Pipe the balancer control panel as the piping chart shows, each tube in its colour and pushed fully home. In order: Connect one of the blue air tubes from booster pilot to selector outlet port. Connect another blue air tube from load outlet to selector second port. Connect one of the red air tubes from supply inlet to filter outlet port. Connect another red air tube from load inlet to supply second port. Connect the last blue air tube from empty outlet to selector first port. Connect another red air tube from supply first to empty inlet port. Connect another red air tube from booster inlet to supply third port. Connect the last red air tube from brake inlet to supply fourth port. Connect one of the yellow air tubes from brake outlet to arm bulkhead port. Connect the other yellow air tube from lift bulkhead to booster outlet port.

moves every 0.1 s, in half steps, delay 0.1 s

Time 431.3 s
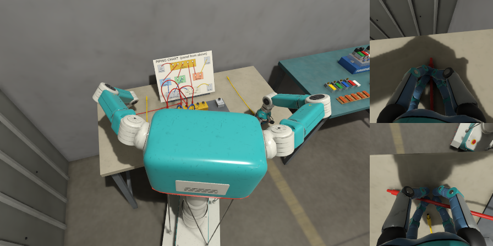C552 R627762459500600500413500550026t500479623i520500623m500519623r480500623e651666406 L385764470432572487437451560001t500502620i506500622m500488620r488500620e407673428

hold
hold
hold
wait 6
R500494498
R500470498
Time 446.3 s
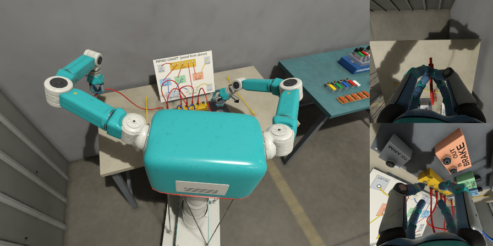C552 R557736482449583521419462454040t500473623i527500623m500527623r473500623e631657423 L381693461485599496414489549001t500502620i506500622m500488621r488500621e382634390

R560456449498506500500 L506402473508494473500
R558454448500506500500 L508402471508496473500
R554454444500506500500e552452448 L512404469508496475500
R552454442498508500500e552456442 L515406463508496475500
R554454442498508500500e548460438 L523412456506496477500
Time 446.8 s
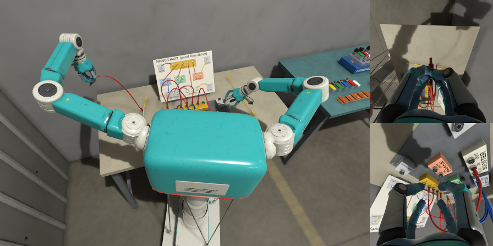C552 R573724469450583524417462459040t500473623i526500623m500527623r474500623e647645409 L384667454509600504411506545001t500502620i506500622m500488621r488500621e380632381

R554454442498508502500 L530418448505496482500
R552454442500508502500 L538426441505496484500
R550456446500506500500 L540436441505498488500
R541464457498504500500 L532454451503500492500
R528474470498504500500 L522470470502500494500
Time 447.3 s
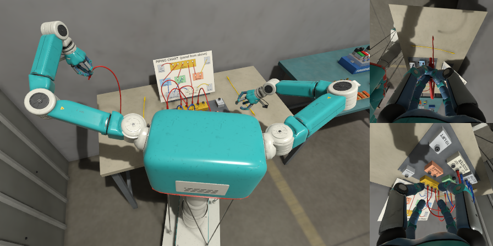C552 R587713454451583527415461466040t500473623i526500623m500527623r474500623e658637390 L393648440523597509412516544001t500502620i506500623m500487621r488500621e379632371

R513486485 L509486487
L502494498
hold
hold
L500498498
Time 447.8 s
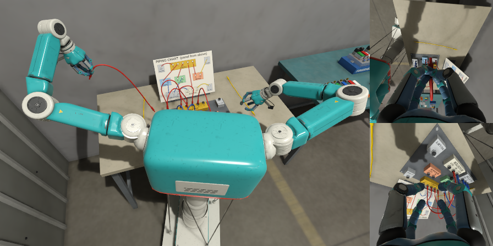C552 R589710451452583527414461467040t500473623i526500623m500527623r474500623e659637387 L395645437525596510412518544001t500502620i506500623m500487621r488500621e379632370

hold
hold
hold
hold
hold
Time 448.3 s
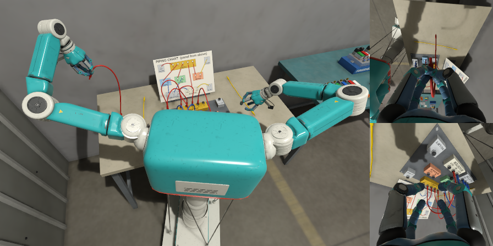C552 R589710451452583527414461467040t500473623i526500623m500527623r474500623e659637387 L395645437525596509412518544001t500502620i506500623m500487621r488500621e379632370

hold
hold
hold
hold
hold
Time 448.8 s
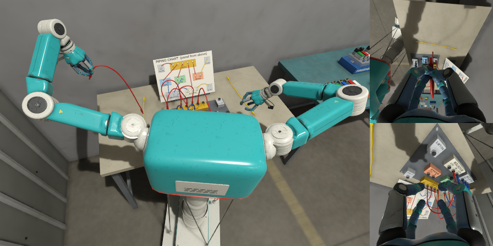C552 R589710451452583527414461467040t500473623i526500623m500527623r474500623e659637387 L395645437525596509412518544001t500502620i506500623m500487621r488500621e379632370

hold
hold
hold
hold
hold
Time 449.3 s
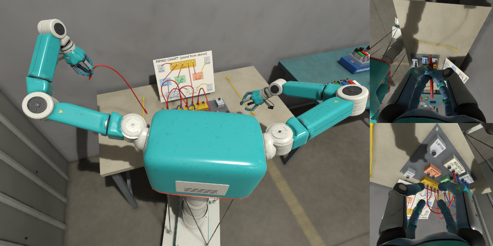C552 R589710451452583527414461467040t500473623i526500623m500527623r474500623e659637387 L395645437525596509412518544001t500502620i506500623m500487621r488500621e379632370

hold
hold
hold
hold
hold
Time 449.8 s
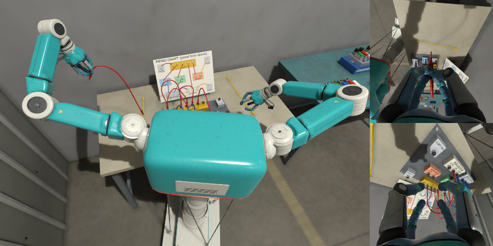C552 R589710451452583527414461467040t500473623i526500623m500527623r474500623e659637387 L395645437525596509412518544001t500502620i506500623m500487621r488500621e379632370

hold
hold
hold
hold
hold
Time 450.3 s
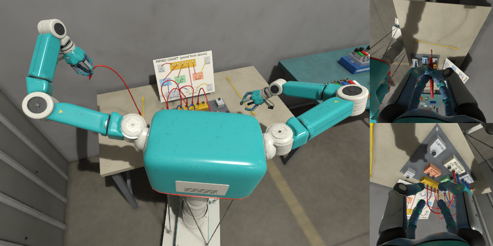C552 R589710451452583527414461467040t500473623i526500623m500527623r474500623e659637387 L395645437525596509412518544001t500502620i506500623m500487621r488500621e379632370

hold
hold
hold
hold
hold
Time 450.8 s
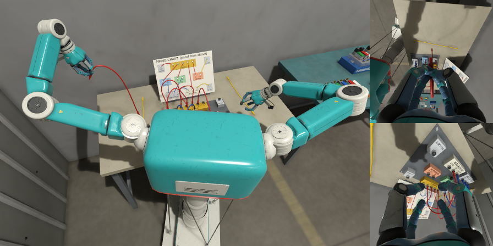C552 R589710451452583527414461467040t500473623i526500623m500527623r474500623e659637387 L395645437525596509412518544001t500502620i506500623m500487621r488500621e379632370

hold
hold
hold
hold
hold
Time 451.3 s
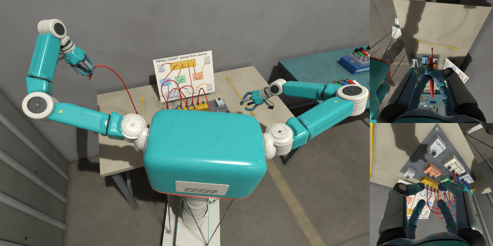C552 R589710451452583527414461467040t500473623i526500623m500527623r474500623e659637387 L395645437525596509412518544001t500502620i506500623m500487621r488500621e379632370

hold
hold
hold
hold
hold
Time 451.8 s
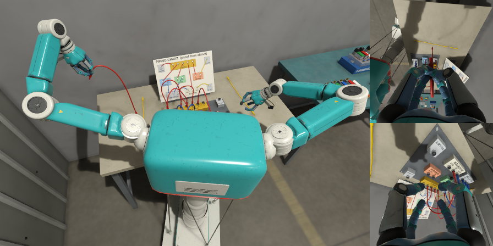C552 R589710451452583527414461467040t500473623i526500623m500527623r474500623e659637387 L395645437525596509412518544001t500502620i506500623m500487621r488500621e379632370

hold
hold
hold
hold
hold
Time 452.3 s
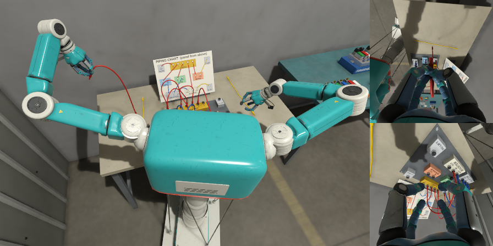C552 R589710451452583527414461467040t500473623i526500623m500527623r474500623e659637387 L395645437525596509412518544001t500502620i506500623m500487621r488500621e379632370

hold
hold
hold
hold
hold
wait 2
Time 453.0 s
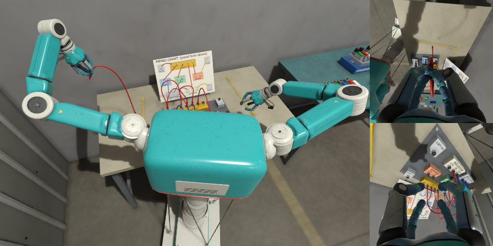C552 R589710451452583527414461467040t500473623i526500623m500527623r474500623e659637387 L395645437525596509412518544001t500502620i506500623m500487621r488500621e379632370

hold
hold
hold
hold
hold
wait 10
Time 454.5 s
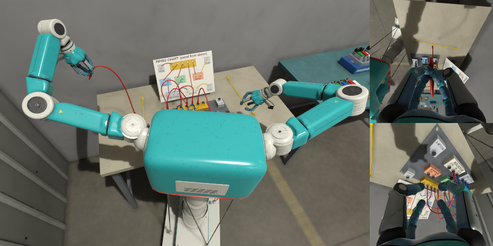C552 R589710451452583527414461467040t500473623i526500623m500527623r474500623e659637387 L395645437525596509412518544001t500502620i506500623m500487621r488500621e379632370

hold
hold
hold
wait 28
L504496496
L518490479
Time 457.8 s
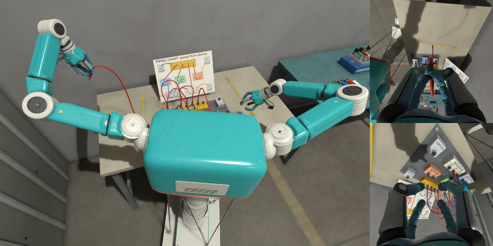C552 R589710451452583527414461467040t500473623i526500623m500527623r474500623e659637387 L395645437525596509412518544001t500502620i506500623m500487621r488500621e379632370

L537484459
L558476440500500498500
R502498498 L571472429
L579472428t500484488i471500476m500524483r525500482
L585474431t500482486i468500472m500527480r528500479
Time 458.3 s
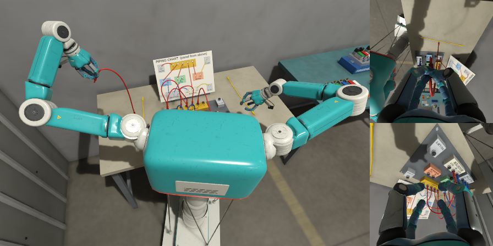C552 R589710451452583527414461467040t500473623i526500623m500527623r474500623e659637387 L408641423525596510412518543001t500502620i506500623m500487621r488500621e378634363

L589476435t500480483i466500467m500530475r530500475
L594480441t500479482i465500465m500531474r532500473
L598484449500500498500
L601486454
L605488460
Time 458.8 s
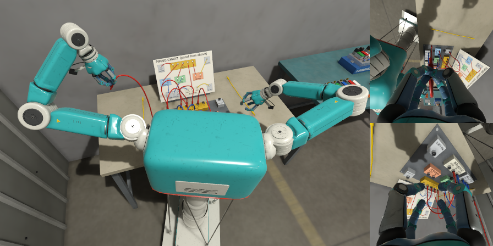C552 R589710451452583527414461467040t500473623i526500623m500527623r474500623e659637387 L433637408524596510412518543001t500502620i506500622m500488621r488500621e379631366

L608490466
L611490476e527448566
L612492490e541436571
L613492504
L611496516
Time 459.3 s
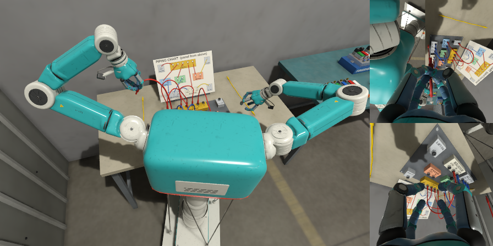C552 R590710451452583527414461467040t500473623i526500623m500527623r474500623e659637387 L464635402524597510412518543001t500502620i506500622m500488621r488500621e388617385

L610496526
L609496530e580446572
L607496532t500481484i467500469m500529477r529500476e585450564
L605498532t500480484i466500468m500530476r530500475e589458558
L605498532t500479482i465500465m500531473r531500473e594464553
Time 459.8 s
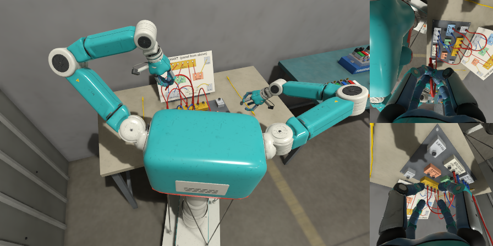C552 R590710451452583527414461467040t500473623i526500623m500527623r474500623e659637387 L491635408525596509412519543001t500501620i506500622m500488621r488500621e410602404

L605498532502498500500e598470547
L603500536e597478541
L599504543502500498500e593488539
L590514555e583500538
L577524568t500481484i467500469m500529477r529500476e575510537
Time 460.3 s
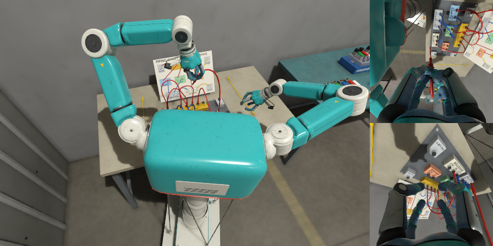C552 R590710451452583527414461467040t500473623i526500623m500527623r474500623e659637387 L518636419525596509412519543001t500501620i506500622m500487621r488500621e436598416

L562532582t500480484i466500468m500530476r530500475e561520538
L549536589502500500500t500481484i467500469m500529477r529500476
L537540592t500483487i469500473m500526480r526500480
L531540588t500486490i472500478m500523484r523500484
L523532566
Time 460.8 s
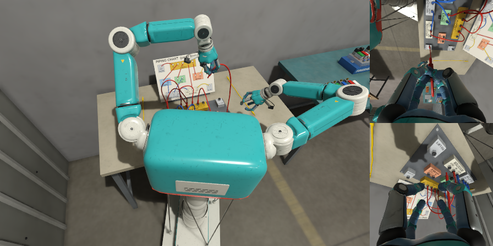C552 R590711451452583527414461467040t500473623i526500623m500527623r474500623e659637387 L533646442525596509412519543001t500501620i506500622m500487621r488500621e450606426

L515518541e519514511
L505506518
hold
hold
L500498498
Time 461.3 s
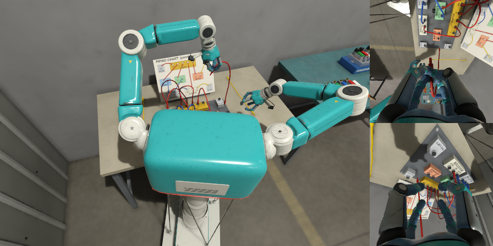C552 R589710451452583527414461467040t500473623i526500623m500527623r474500623e659637387 L536650450525596509412519543001t500501620i506500623m500487621r488500621e453608428

hold
hold
hold
L500498496
hold
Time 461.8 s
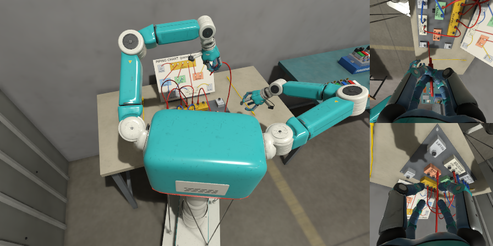C552 R590711451452583527414461467040t500473623i526500623m500527623r474500623e659637387 L536650450525596509412519543001t500501620i506500623m500487621r488500621e453608428

hold
hold
B497500497
B489500488
B477501473
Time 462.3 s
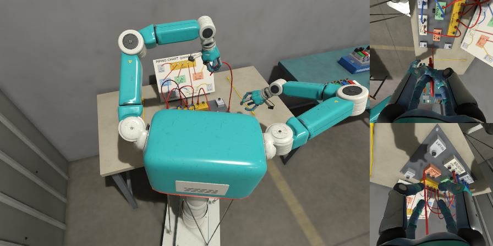C552 R590711450452583527414461468040t500473623i526500623m500527623r474500623e659637384 L536650450525596509412519543001t500501620i506500623m500487621r488500621e453608427

B464501458
R500492486 B453500447
L501494492 B445500434
R500498498 B440500422
R504500499 B438499415
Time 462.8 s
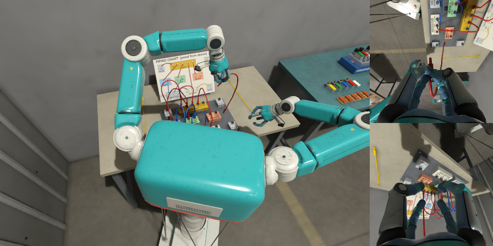C552 R598710415456583534410461481040t500473623i526500623m500527623r474500623e657637335 L546650422526596505419519556001t500501620i506500623m500487621r488500621e461608412

L500498498 B438499410
B442498409
B448497414
B459495423
B470495433
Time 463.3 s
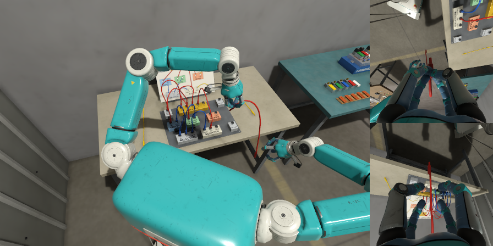C552 R604710368464583542408461500040t500473623i526500623m500527623r474500623e646637280 L553649385527596500433519572001t500501620i506500623m500487621r488500621e469608395

R501500506 B483495449
B496495463
R500498504 L500500504 B508494475
B519494482
B530494487
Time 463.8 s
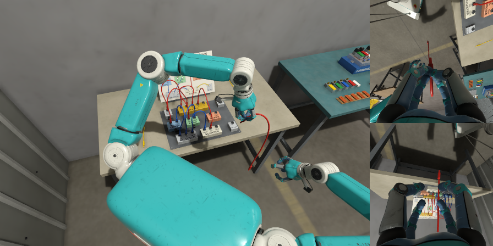C552 R611710350471583547409461513040t500473623i526500623m500527623r474500623e642637260 L564650375527596496444519581001t500501620i506500623m500487621r488500621e483608399

R501500504 L501498504 B539494490
B547494484
R502500503 B555494478
L504498499 B561494473
R503500500 B564494470
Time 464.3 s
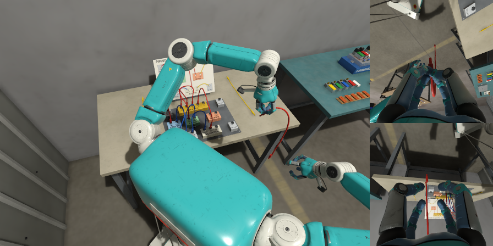C552 R632710356478583551411461525040t500473623i526500623m500527623r474500623e651637263 L588650387526596492455519587001t500501620i506500623m500487621r488500621e513608422

B567493468
B569492468
B567491469
R501498498 B564491472
B560490477
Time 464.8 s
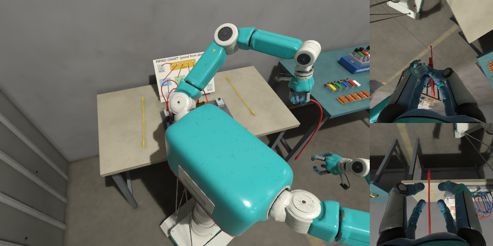C552 R663711360488583554418461542040t500473623i526500623m500527623r474500623e663637265 L626650399524596487473519594001t500501620i506500623m500487621r488500621e558608448

B554490481
R497496500 L496496499 B546489487
B536488494
B527487501
L491494495 B517487509
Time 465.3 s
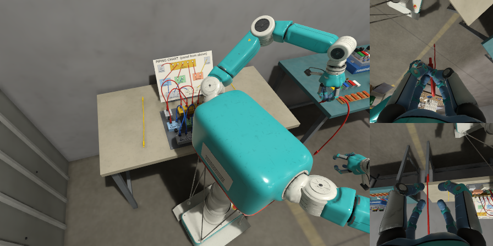C552 R685711360495583555425461552040t500473623i526500623m500527623r474500623e671637266 L654650404522596484486519597001t500501620i506500623m500487621r488500621e589608460

hold
B499486523
B496487517
B496488520
B496489524
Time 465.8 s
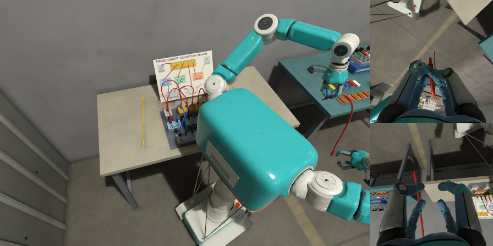C552 R687710366492583555422461549040t500473623i526500623m500527623r474500623e679637273 L654650408523596486481519596001t500501620i506500623m500487621r488500621e586608462

B496489532
R499498502 B496491539
L497498500 B497492545
B497493552
R499498502 B497495560
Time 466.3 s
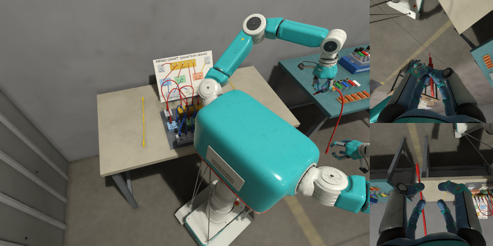C552 R686710381485583553416461538040t500473623i526500623m500527623r474500623e692637290 L647650418524596489468519593001t500501620i506500623m500487621r488500621e570608462

B497496564
L497496500 B498499567
B499501572
B499503577
R498498501 L498498501 B499505581
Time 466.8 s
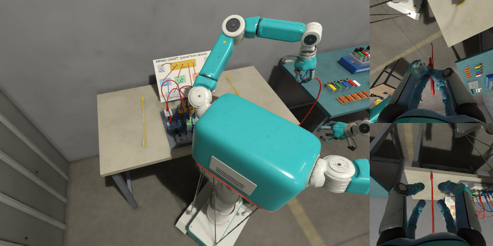C552 R677710408472583548409461516040t500473623i526500623m500527623r474500623e707637321 L631650434526596495446519582001t500501620i506500623m500487621r488500621e545608457

B500508582
B501510584
B501513584
R499498503 B500515582
B499518579
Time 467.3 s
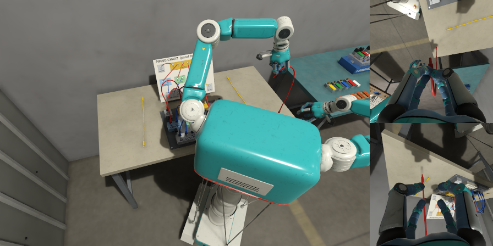C552 R659710439459583537409461487040t500473623i526500623m500527623r474500623e714637365 L607650449527596503424519562001t500501620i506500623m500487621r488500621e518608445

B499521578
B499524573
B499527570
B499529567
R500498498 B498532560
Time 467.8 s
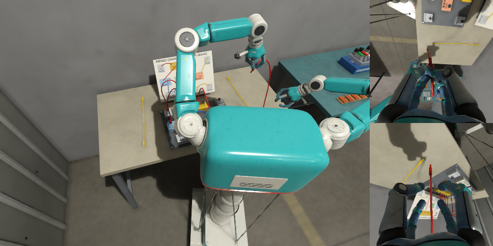C552 R634710463450583523417461461040t500473623i526500623m500527623r474500623e708637409 L581650457524596511409519536001t500501620i506500623m500487621r488500621e498608427

B497534552
B497536551
B497538548
B497540539
B496542531
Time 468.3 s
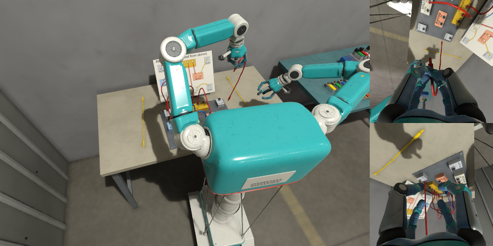C552 R613711475446583512427461444040t500473623i526500623m500527623r474500623e697637436 L562650459522596516403519516001t500501620i506500623m500487621r488500621e488608413

B496543523
R505496495 B496544522
B496545518
B496546511
hold
